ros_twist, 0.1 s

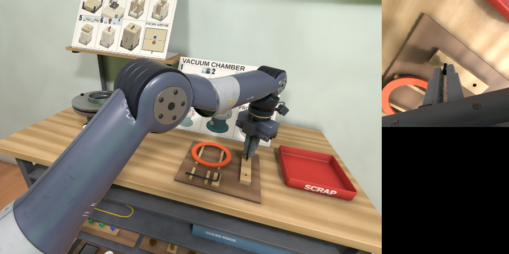R 458 -467 59, -1 0 -100, -76 -64 0, 8. Base. Camera -45 -267 405, 88 -2 -48, 2 -100 8

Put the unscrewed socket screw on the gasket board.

twist: {linear: {x: 0.001, y: -0.002, z: -0.027}, angular: {x: 0.00, y: 0.00, z: 0.00}}
gripper: {position: 0.000}
cmd_vel: {linear: {x: 0.000, y: 0.000}, angular: {z: 0.00}}
